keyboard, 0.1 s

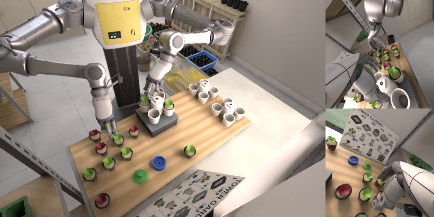R -198 621 423, 1 100 0, 25 0 -97, 67, tips 12 9 134, 25 92 136, 7 93 136, -11 43 71. L -20 564 593, 0 100 -1, 58 1 81, 76, tips 11 -5 134, 26 -97 136, 7 -97 136, -11 -43 70. Camera 795, 2 76 65, 100 -3 0

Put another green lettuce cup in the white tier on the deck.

L> d23 f1 w2 x1
